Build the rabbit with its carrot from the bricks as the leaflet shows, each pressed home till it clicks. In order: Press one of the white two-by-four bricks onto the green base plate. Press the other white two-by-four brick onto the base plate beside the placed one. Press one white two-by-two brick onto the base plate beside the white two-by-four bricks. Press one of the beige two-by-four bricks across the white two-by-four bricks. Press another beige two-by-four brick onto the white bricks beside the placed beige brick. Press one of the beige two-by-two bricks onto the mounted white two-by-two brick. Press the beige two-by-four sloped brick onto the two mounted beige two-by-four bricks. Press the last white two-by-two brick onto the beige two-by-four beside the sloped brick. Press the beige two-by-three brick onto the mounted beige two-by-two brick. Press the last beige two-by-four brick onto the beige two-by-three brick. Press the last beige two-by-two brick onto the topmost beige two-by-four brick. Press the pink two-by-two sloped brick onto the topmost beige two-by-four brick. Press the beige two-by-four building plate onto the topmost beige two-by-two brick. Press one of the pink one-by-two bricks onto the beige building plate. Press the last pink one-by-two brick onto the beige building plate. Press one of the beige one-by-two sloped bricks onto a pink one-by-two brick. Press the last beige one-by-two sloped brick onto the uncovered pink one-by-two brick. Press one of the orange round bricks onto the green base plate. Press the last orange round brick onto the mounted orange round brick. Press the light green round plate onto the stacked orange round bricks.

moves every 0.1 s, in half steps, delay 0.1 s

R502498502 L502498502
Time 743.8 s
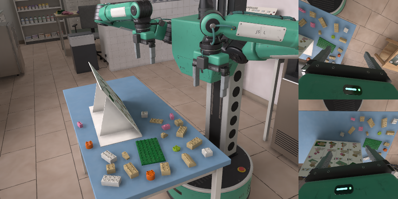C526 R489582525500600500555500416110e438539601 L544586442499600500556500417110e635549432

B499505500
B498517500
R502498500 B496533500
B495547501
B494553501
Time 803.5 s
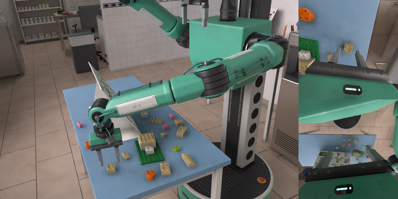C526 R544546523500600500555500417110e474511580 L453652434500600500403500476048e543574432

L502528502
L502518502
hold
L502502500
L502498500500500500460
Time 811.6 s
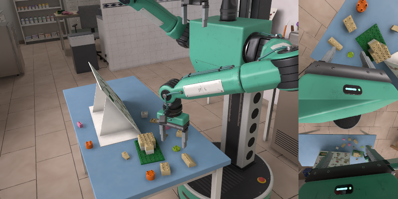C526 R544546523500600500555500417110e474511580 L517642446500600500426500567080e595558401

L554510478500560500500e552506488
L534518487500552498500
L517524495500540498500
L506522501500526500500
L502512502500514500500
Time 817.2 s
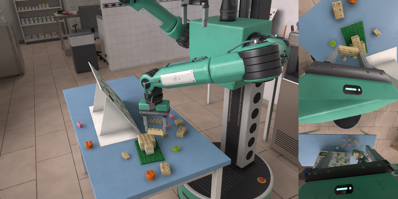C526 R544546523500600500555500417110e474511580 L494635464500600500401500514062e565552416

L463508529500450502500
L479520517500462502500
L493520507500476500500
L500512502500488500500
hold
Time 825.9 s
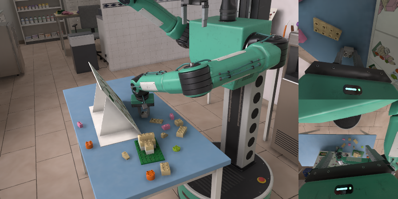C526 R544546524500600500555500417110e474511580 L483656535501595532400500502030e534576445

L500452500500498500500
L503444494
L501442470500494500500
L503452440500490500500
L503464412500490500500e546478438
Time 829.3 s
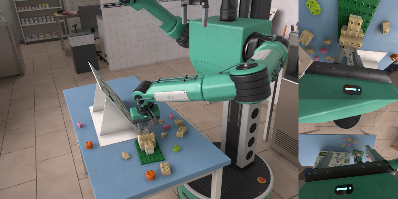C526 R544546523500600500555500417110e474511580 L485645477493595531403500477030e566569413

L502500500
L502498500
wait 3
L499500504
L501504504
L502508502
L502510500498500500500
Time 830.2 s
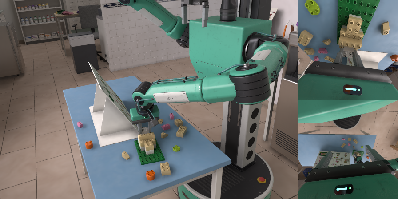C526 R544546523500600500555500417110e474511580 L485645477492595531403500477030e566570413

L502510500
hold
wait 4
L502502500
L502500500500500500511
hold
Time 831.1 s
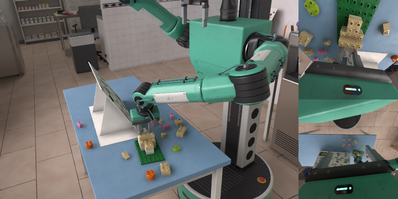C526 R544546523500600500555500417110e474511580 L485646477493595531403500477032e565570413

hold
hold
L502494502
L502484498
L501470492e504480499
L502456486498500500500
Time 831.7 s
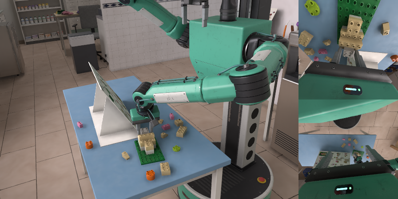C526 R544546523500600500555500417110e474511580 L485644476493595531403500477041e566568412

L507450479496502499507
L519462456490504498500
L529480430484506496500
L538502411483508495500e540486480
L545518404482508497500e544492478
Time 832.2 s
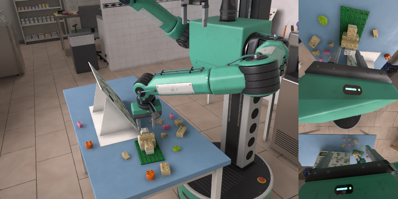C526 R544546523500600500555500417110e474511580 L490635464495597523402500480048e574562409

L546524400482508497500e552498476
L546522400482508497500e548502479
L541520405482506497500e543500482
L537520417482506497500e534500487
L527526441484506498500e519504493
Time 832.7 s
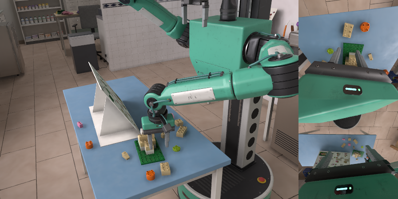C526 R544546523500600500555500417110e474511580 L501642438499600508401500487048e587561403

L518530464488504498500e502510498
L508524487492504499500e494508501
L503516496
L500506502
hold
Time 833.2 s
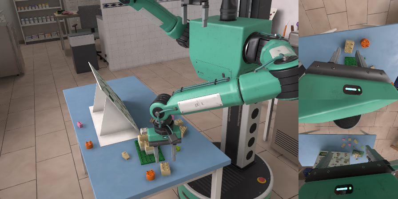C526 R544546523500600500555500417110e474511580 L504648431500600500400500490048e587563403

hold
hold
hold
hold
L499496504
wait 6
L500512502
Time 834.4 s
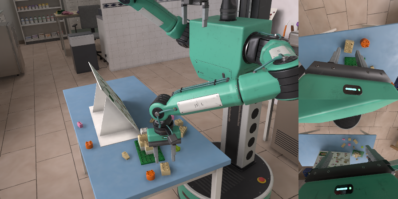C526 R544546523500600500555500417110e474511580 L504648431500600500400500490048e587563403

L498524500
L498532500
L500534502
L502528502
L502518500
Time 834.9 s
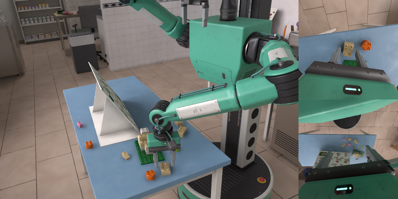C526 R544546523500600500555500417110e474511580 L503656431500600500400500490048e585567403

L502508500
L502502502
hold
L502498502498500500460
L500498502498500500460
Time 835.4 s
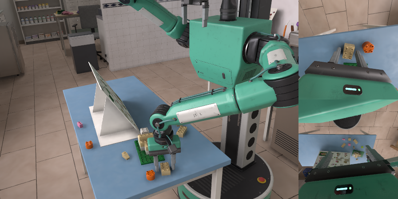C526 R544546523500600500555500417110e474511580 L504657431500600500400500490038e585568403

L500498502500500500462
hold
hold
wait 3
L502498500
hold
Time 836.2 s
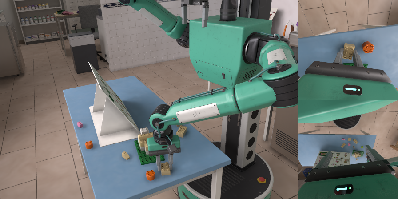C526 R544546523500600500555500417110e474511580 L503657430500600500400500490030e585568403

hold
hold
L500484502
L500468502e502482500
L500450502e504472501
L499440508500498500500e502472502
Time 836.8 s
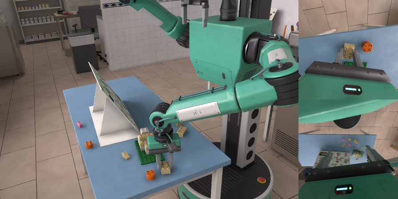C526 R544546523500600500555500417110e474511580 L503652430500600500400500490030e586565403

L488438528500494500500e487474508
L473444555500492500500e465472517
L462452579500492500500
L456458592500492500500
L456464592500490500500
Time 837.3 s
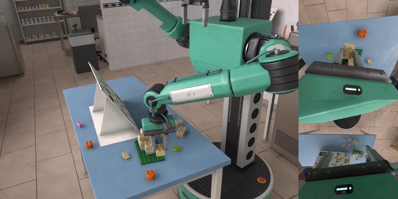C526 R544546523500600500555500417110e474511580 L496638445500600500401500484030e577558408

L461470583500490500500e436484537
L473492561500492500500
L482512540
L493520519500498500500
L499514508500498500500
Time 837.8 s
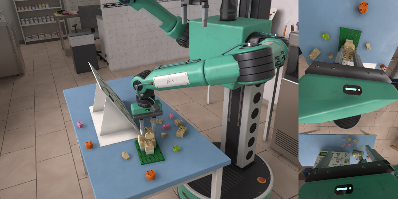C526 R544546524500600500555500417110e474511580 L489637459500600500402500478030e566557414

L502506502
hold
hold
hold
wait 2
L502512500
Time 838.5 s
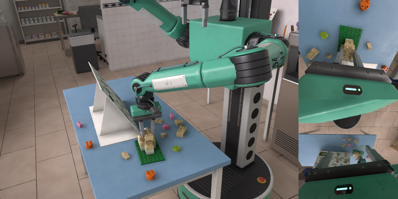C526 R544546523500600500555500417110e474511580 L489638460500600500403500477030e565557414

L502524500
L500526502
L499520504
L501516506
L501510506
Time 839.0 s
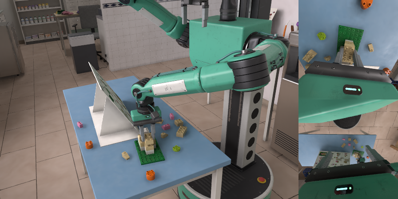C526 R544546523500600500555500417110e474511580 L489645460500600500403500477030e564561414

L499506506
L499504504
hold
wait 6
L500508502e493500505
L502514502
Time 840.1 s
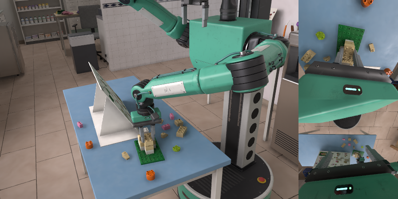C526 R544546523500600500555500417110e474511580 L489645461500600500403500477030e563561415

L502516502
L502520502
hold
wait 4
L502508502
L502500502500500500511
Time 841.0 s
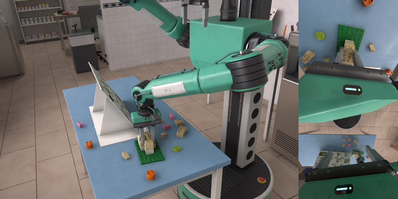C526 R544546524500600500555500417110e474511580 L489646461500600500403500477030e563561415

hold
hold
L502496502
L502492502
L500482500
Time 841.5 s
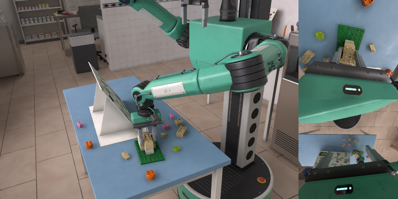C526 R544546523500600500555500417110e474511580 L489646461500600500403500477041e563561415

L500468500
L502450502500504500500
L509444509500510500507
L534460529500522500500e513476496
L561484552500530500500e515480494
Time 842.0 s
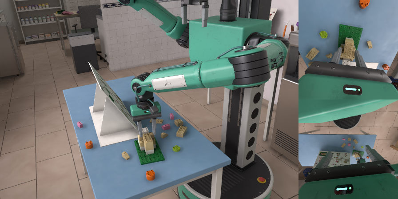C526 R544546523500600500555500417110e474511580 L490636462500600500402500482048e566556414

L579506567500534500500e513496492
L588520574500536500500e509504493
L591526577500536500500e500506498
L591524577502534498500e493508503
L586520572502534498500e491508503
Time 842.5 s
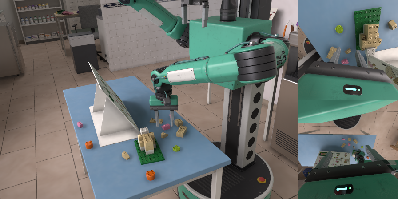C526 R544546523500600500555500417110e474511580 L514640482500600500402500517048e568555413

L575520564500534498500e485510506
L554524547500530500500e480514511
L534530529500522500500
L518526515500514500500
L507518505
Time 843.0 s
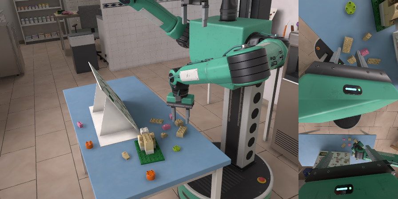C526 R544546523500600500555500417110e474511580 L526647493500600499408500540048e563559415

L502508502502502500500
hold
hold
L500498500
hold
hold
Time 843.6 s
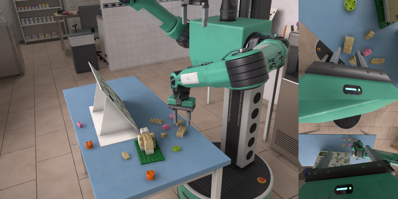C526 R544546523500600500555500417110e474511580 L526648493500600500409500541048e564560415

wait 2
L504512503
L506524503
L504532503
L502534502
L502528502
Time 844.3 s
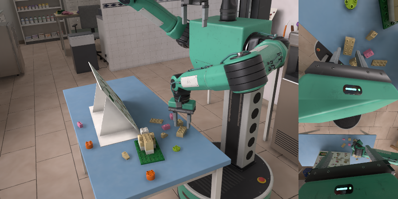C526 R544546523500600500555500417110e474511580 L527655493500600500409500541048e562564415

L502518502
L502508500
L502504500
hold
hold
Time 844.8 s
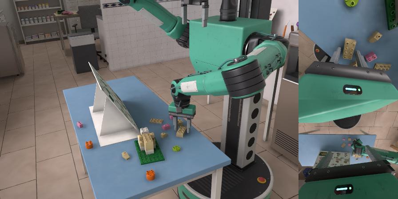C526 R544546523500600500555500417110e474511580 L527658493500600500409500541048e562566415

L502498502498502500460
L502498502498502500460
L502498502500500500460
hold
hold
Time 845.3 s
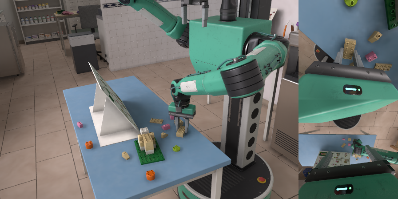C526 R544546523500600500555500417110e474511580 L527658493500600500409500541030e561566416

hold
L500482500
L500464500
L498446500500494500500
L492436497500488500500e515458494
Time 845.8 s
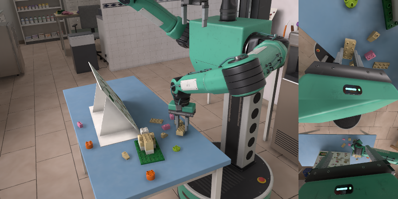C526 R544546523500600500555500417110e474511580 L527651493500600500408500540030e563562415

L471440477500478500500e519460495
L446448455500470500500e526470488
L425456436500466498500e522480491
L412458426498466500500
L409456423498466500500
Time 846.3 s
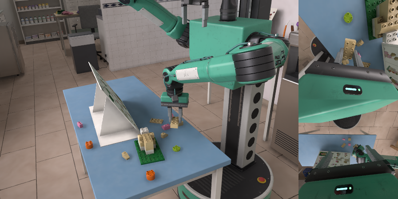C526 R544546523500600500555500417110e474511580 L514639482501600501402500518030e568554413

L412454426498464502500
L418462431498464502500e493488507
L427474438500466502500e486494510
L442496453500472500500e482506509
L462514468498478500500
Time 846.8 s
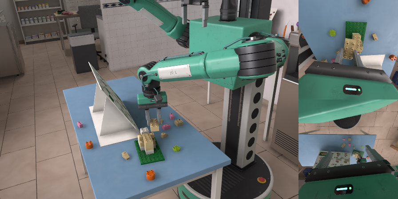C526 R544546523500600500555500417110e474511580 L492630464500600501401500486030e567553414

L482520483498486502500
L497516495
L502508500500498500500
L502502502
hold
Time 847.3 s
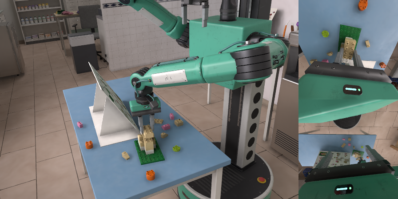C526 R544546523500600500555500417110e474511580 L489634460500600500403500477030e565555415

hold
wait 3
L502510500
L504522499500502500500
L504528499
L502524500
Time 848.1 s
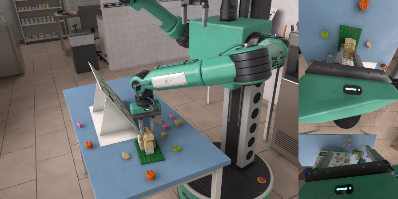C526 R544546523500600500555500417110e474511580 L489638460501600500402501478030e565557414

L499518504
L499510506
L499504506
hold
hold
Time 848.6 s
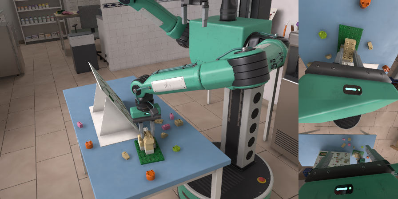C526 R544546523500600500555500417110e474511580 L488640461500600500402501478030e564559415

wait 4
L502508502
L502514502
L502518502
L502520500
L502516500
hold
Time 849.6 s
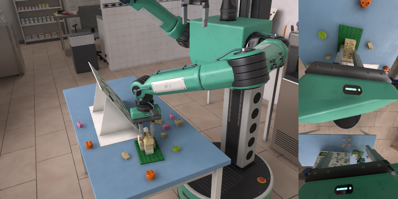C526 R544546524500600500555500417110e474511580 L488641461500600500402500478030e564560415

hold
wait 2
L502508502e495498503
L502500502500500500511
hold
hold
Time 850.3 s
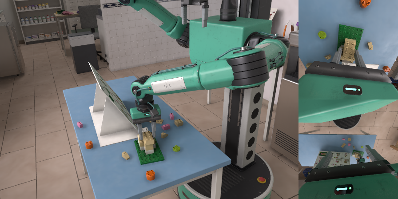C526 R543547523501600500555500417110e474511580 L488642461500600500402500478041e564559415

L502496500
L502492500
L500482500
L500468502
L501450504
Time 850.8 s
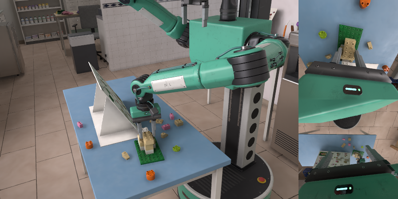C526 R544546523500600500555500417110e474511580 L488638461500600500402500478041e564557415

L508442511500498500507
L527458536500494500500e503472505
L547482564500494500500e499478506
L560508586500494500500e491490509
L567524593500492500500e482500513
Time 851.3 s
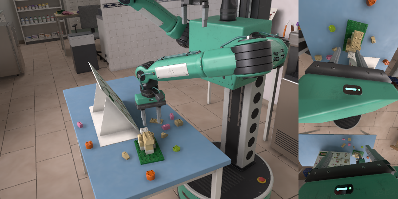C526 R544546523500600500555500417110e474511580 L497631473500600500403500474048e565551416

L568532595500492500500e473506518
L568532595500492500500e469508519
L570530598500492498500e462506525
L568528595500492498500e454510533
L563524589500492500500e454510535
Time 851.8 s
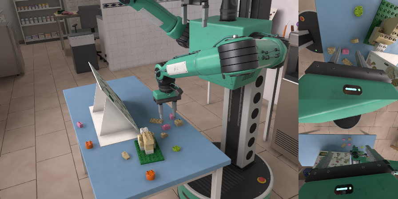C526 R544546523500600500555500417110e474511580 L515640498500600499406500467048e556552422

L557524578502494500500e458514534
L542528557502494500500
L527532536
L514526516500498498500
L505518505500498498500
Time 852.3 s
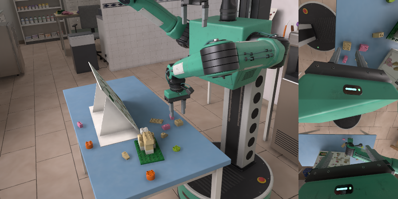C526 R544546524500600500555500417110e474511580 L524647511500600500407500463048e547556429

L502508500
hold
hold
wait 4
L504512501500498502500
L506524501500496502500
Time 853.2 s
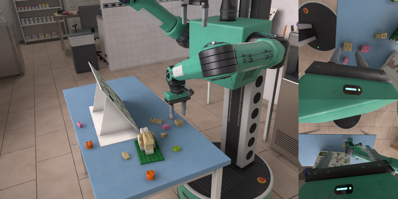C526 R544546524500600500555500417110e474511580 L524649511500600500408500462048e547558429

L506532501500496500500
L504534501
L502528500
L502518500
L502508502
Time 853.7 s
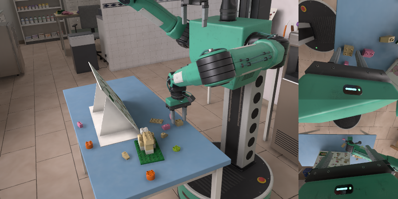C526 R544546523500600500555500417110e474511580 L525657511500600500408500460048e546563430

L502504502
hold
hold
L502498500500500500460
L502498500500500500460
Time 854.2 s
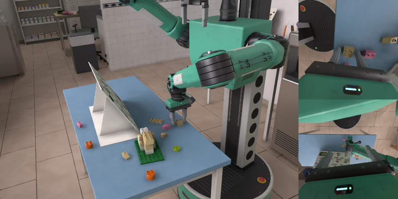C526 R544546524500600500555500417110e474511580 L525658511500600500408500460043e546564430

L500498500500500500460
L500498500500500500490
L502498500500500500490
L502498500500500500490
hold
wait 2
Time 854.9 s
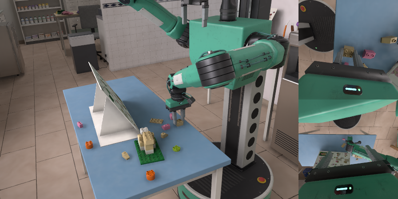C526 R544546524500600500555500417110e474511580 L525658511500600500408500460030e546564430

hold
L502484502e502486498
L500466500e507474497
L498448500500502500500e511462496
L497438493
L480438471500506500500
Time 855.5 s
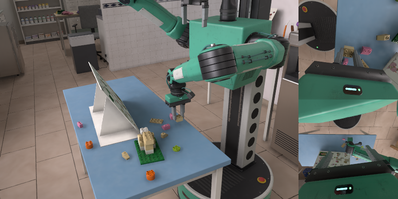C526 R544546524500600500555500417110e474511580 L524646509500600500408500461030e548556429

L460444447500508500500
L443452424500508500500
L434458413500508500500
L431458409500508502500e543486470
L429454408498508502500e536484477
